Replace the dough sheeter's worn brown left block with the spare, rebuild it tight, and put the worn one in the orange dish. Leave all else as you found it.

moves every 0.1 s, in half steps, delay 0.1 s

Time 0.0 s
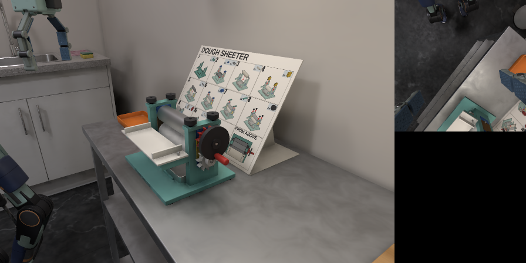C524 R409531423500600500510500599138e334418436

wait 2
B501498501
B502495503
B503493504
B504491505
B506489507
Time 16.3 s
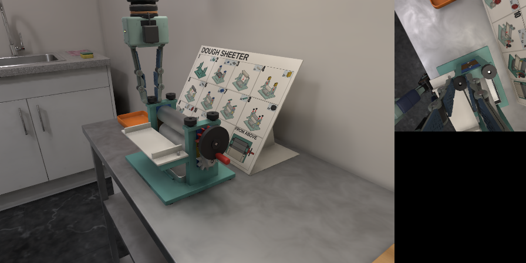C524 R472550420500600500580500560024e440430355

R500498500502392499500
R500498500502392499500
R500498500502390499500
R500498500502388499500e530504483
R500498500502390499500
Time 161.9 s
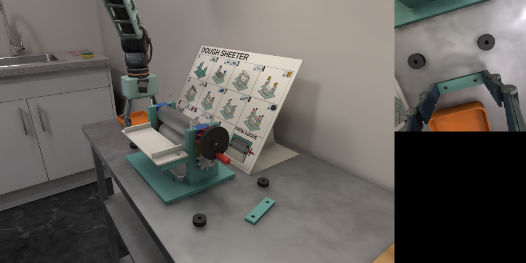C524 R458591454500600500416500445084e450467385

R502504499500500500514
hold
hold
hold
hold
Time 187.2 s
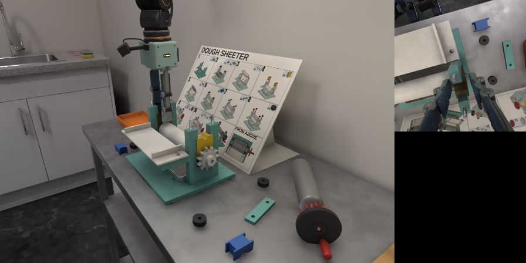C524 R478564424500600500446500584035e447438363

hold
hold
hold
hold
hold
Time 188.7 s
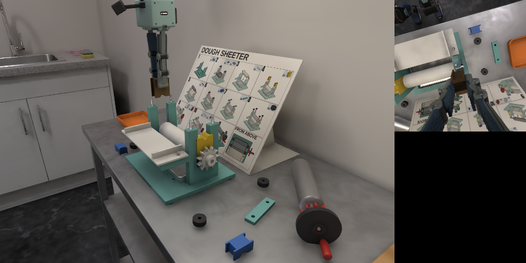C524 R477539425500600500446500584023e442431355

R461522554
R459554558
R466580549
R475596537
R484602525
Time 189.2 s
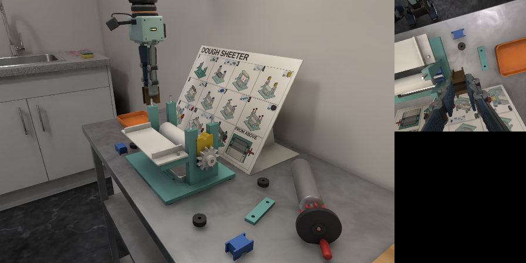C524 R468552438500600499446501584023e441438366

R491608517
R496600509502500499500
R497592502
R498568501
R500546500
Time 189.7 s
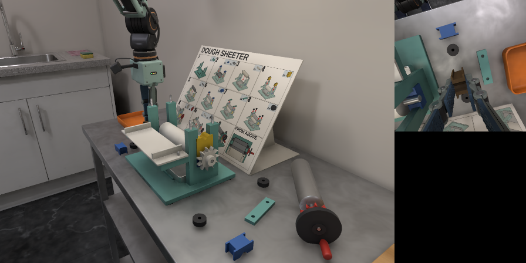C524 R466581442500600499446501584023e444453379

R500526500
hold
hold
R502504499500500500538
hold
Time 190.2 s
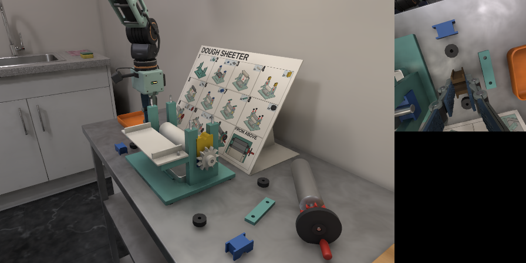C524 R466584442500600500446500584023e445455380

R500502500
hold
hold
hold
R500496500
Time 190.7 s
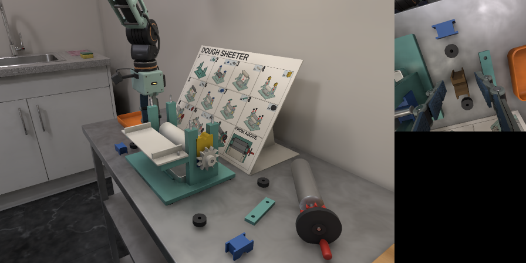C524 R466584442500600500446500584061e445455380

R500480500
R501464502
R507456508
R516454516
R537446530
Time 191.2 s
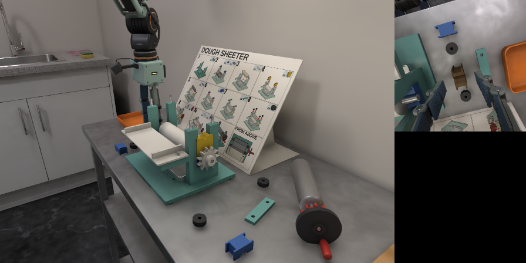C524 R467576443501600500446500584061e444452378

R558438534
R576440517
R589446491
R592456464
R588468444
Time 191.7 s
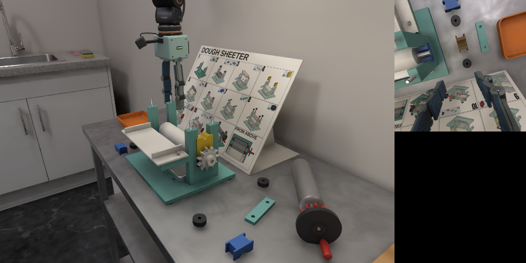C524 R486561445500600500446500584061e450452375

R581480427
R576486418
R569492411
R562494410
R560498407
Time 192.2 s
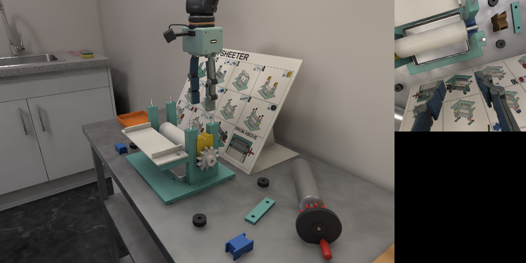C524 R507556423500600501446500584061e459445363

R557500406
R554502405
R554502401
R551504400
R551506403
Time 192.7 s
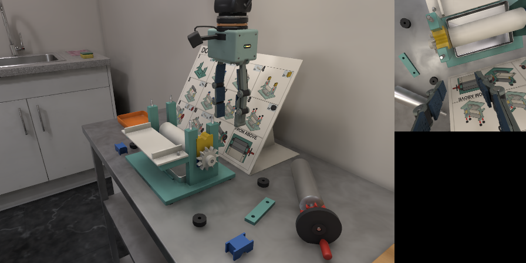C524 R521556396500600500446500584061e464439349

R549508399
R546506398
R545506401
R544508399
R544510399
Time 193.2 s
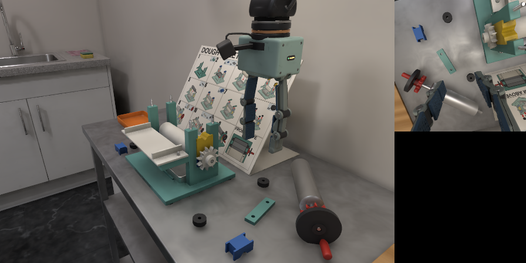C524 R533558368500600500446500584061e469437337

R544508395
R543510398
R542510399
R542510399
R541510394
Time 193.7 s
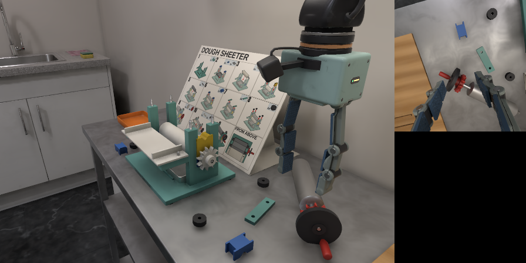C524 R545561336500600500446500584061e476439322

R540512395500502500500
R539510398
R540510395
R540512395
R538512396
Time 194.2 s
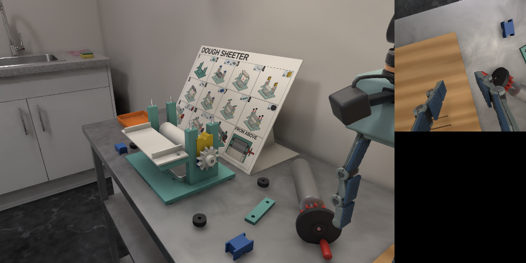C524 R555564307500600501446499584061e483445309

R536512397
R538512396
R537514394
R537514394
R535516395
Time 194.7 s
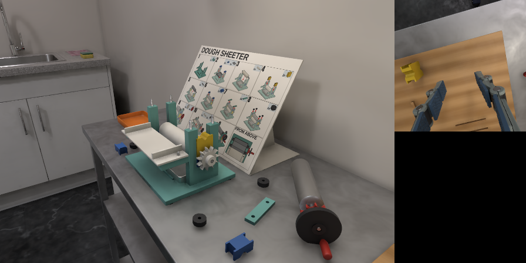C524 R564567280499600501446499584061e489453297

R533516399
R530516410
R523516430
R515516457
R508510482
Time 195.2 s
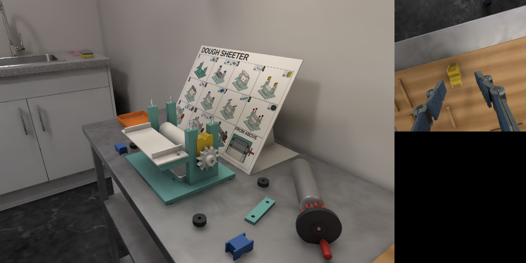C524 R571572257499600501446499584061e494468284

hold
R500500500
hold
R500502500499500498478
R499516498
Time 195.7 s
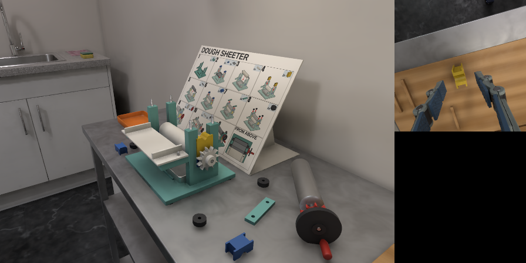C524 R571573255500600500446500584061e495470283

R496532497
R499540498
R500536500
R500520500
hold
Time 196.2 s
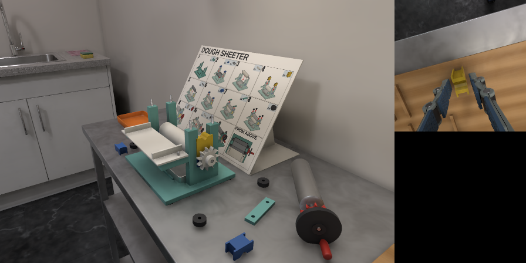C524 R571581255500600500446500584039e496473282

hold
hold
R500500500500502500462
hold
hold
hold
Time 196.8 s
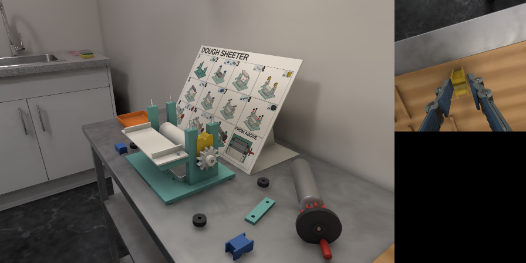C524 R571581255501600500447500585028e496474282

hold
hold
R501498502
R498486505
R494472510
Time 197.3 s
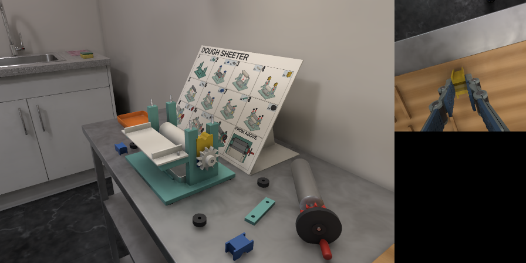C524 R571581255500600500447500585023e496474282

R481464531
R468460553
R456458573
R451456585501498502500
R449460588
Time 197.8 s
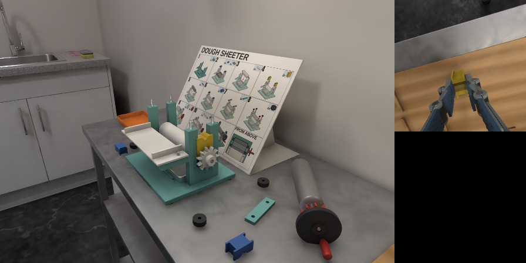C524 R563571269501600500447501585023e488454292

R448464587
R445464590
R447464589
R447466589
R447468589
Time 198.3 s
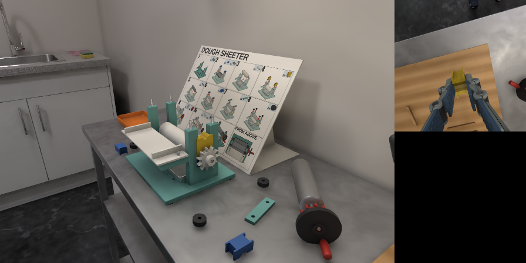C524 R551561291501600500447501585023e479441302

R449468588
R449468588
R449470588
R447470589
R447470589
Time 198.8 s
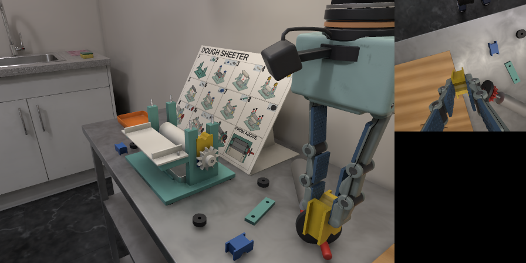C524 R537553316501600500447501585023e466430313

R448472587
R449472588
R447472589499498503500
R445474590
R446476592
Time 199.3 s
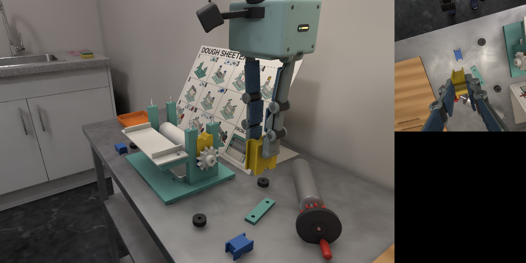C524 R521544344500600499446501584023e452423322

R448476591
R445476590
R445478590
R445480590
R446480592
